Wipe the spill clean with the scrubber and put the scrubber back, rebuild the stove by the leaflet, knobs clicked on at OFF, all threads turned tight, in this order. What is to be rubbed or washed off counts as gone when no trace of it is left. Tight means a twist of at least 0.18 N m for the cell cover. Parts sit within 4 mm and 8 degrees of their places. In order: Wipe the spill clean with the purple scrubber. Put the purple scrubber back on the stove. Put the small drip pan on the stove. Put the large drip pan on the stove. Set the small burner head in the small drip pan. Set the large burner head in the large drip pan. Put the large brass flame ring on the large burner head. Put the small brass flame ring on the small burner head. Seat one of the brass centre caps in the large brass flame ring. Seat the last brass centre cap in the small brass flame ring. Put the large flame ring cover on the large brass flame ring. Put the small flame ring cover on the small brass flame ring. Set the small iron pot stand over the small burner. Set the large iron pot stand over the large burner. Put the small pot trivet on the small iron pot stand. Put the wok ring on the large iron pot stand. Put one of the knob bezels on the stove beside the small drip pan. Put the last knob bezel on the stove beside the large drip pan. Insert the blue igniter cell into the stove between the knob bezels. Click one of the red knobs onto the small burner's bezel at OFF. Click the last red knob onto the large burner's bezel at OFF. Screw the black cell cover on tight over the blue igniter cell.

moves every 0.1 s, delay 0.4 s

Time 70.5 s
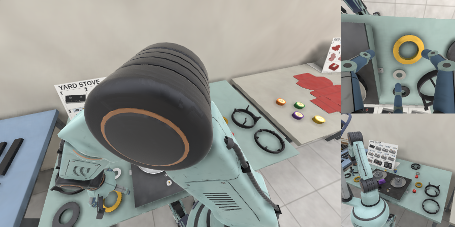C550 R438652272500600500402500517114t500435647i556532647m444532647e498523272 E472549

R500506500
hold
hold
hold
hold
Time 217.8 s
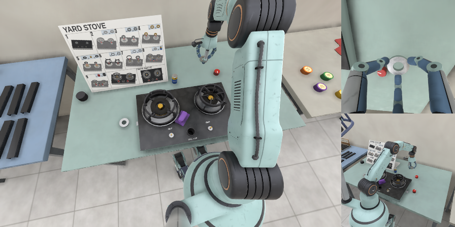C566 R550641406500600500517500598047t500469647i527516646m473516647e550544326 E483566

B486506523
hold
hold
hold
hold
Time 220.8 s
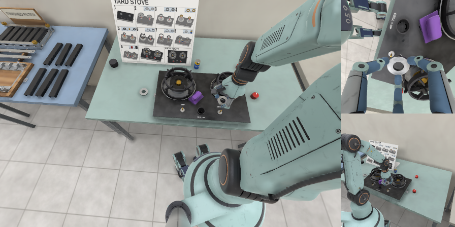C566 R564631325500600501518499598047t500469647i528516646m473516646e548503269 E483566

R500508500
hold
hold
hold
hold
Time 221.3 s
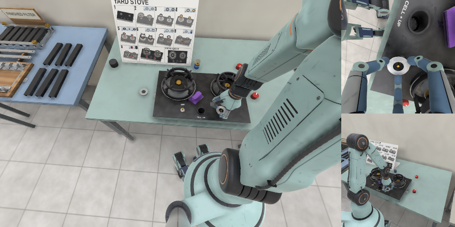C566 R566646320500600500518500598047t500469647i528515646m473516646e551507281 E483566

hold
hold
R500500501
hold
hold
Ri495498499
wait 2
R500501500
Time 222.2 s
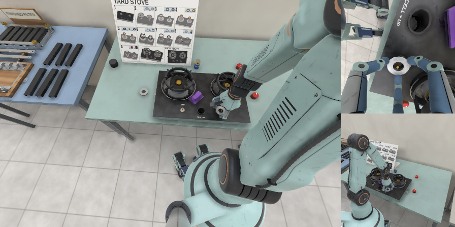C566 R566647321500600500518500598047t500469647i528515646m473516646e551507282 E483566

R501503500500500501500
R501504499
R501505499
R500505500
R500506500
R500506500
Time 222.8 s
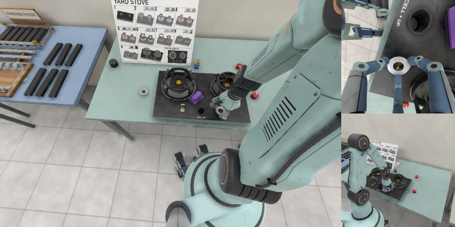C566 R566648321500600500518500598047t500469647i528516646m473516646e552508283 E483566

R500505500
R500504500
R500500500
hold
hold
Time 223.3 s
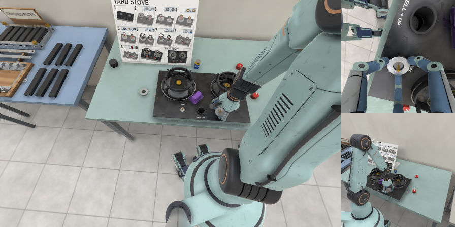C566 R566651320499600500518500598047t500469647i528516646m473516646e553509286 E483566

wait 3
Rt500503499i496497499m504498499
Rt500501500i499499500m501499500
Rt500499500i501501500m499501500
Rt500497500i503502500m497502500
Rt500494500i505503500m495503500
Rt500492500i507504500m492504500
Rm492504500
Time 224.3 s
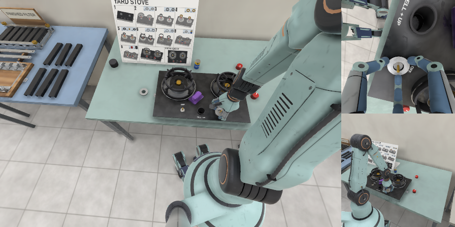C566 R566651321499600500518500598048t500469647i528516647m473516646e553509286 E483566

Rm493504500
R500497501i501500500
R499487500i499500500
R495476499m502499500
R482470495m503498500
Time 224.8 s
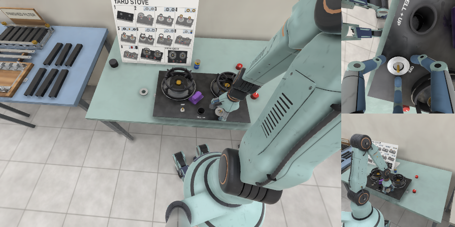C566 R566651321499600500518500598065t500460647i535520647m465520646e553509286 E483566

R468472492
R457482489
R451492488
R448498488
R448502489
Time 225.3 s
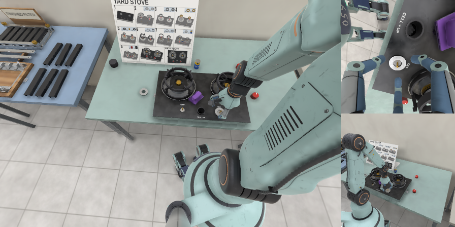C566 R560640319500600501518500598066t500460647i535521647m464521646e549505275 E483566

R447505493
R447507498
R447508503500501501500
R446508507
R447508511
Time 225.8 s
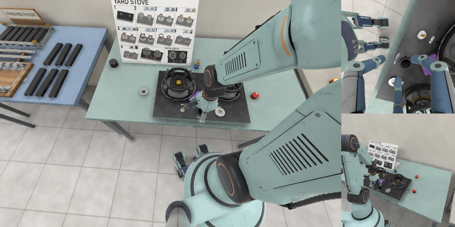C566 R534637313500600501518499598065t500460647i535521647m465520646e547503265 E483566

R449507515
R451507519
R452508524
R454508528
R456508531
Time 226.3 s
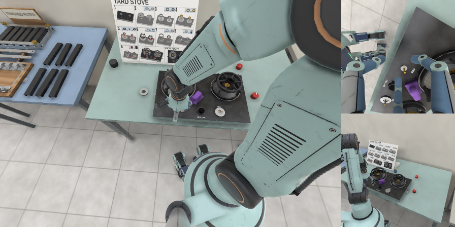C566 R506641316501600501519499598065t500460647i535520647m465520646e538506276 E483566

R460507534
R462507537
R466507539500501500500
R469507541
R471510541
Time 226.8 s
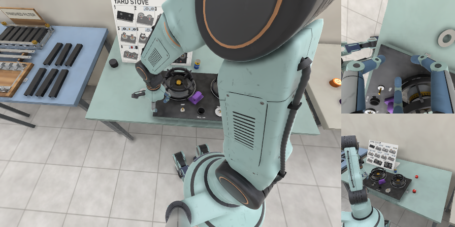C566 R480644330500600500519500598065t500460647i535520647m465520646e523515289 E483566

R474514539
R480518530
R486520521
R493518510
R499514503
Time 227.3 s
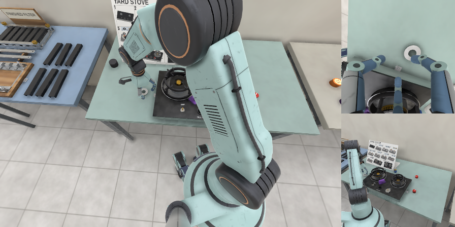C566 R462649352501600499519501598065t500460647i535520647m465520646e511530302 E483566

R501508500
hold
hold
hold
hold
